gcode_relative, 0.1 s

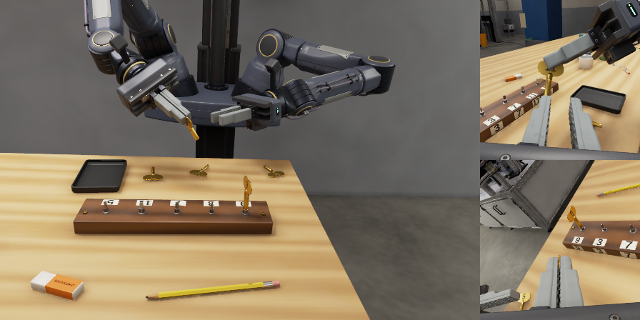R 675 -23 144, 54 75 -38, 58 -66 -48, 1. L 607 45 122, 63 -77 -8, -78 -62 -11, 19. Camera 1334 72 356, -91 2 -41, 0 100 7

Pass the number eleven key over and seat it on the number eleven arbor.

T1 G91 G1 X11.0 Y-3.0 Z-2.0 A-2.4 B-0.2 C-2.7 S0.0
T2 G91 G1 X3.3 Y-1.4 Z-0.4 A-2.0 B2.9 C-1.4 S19.0
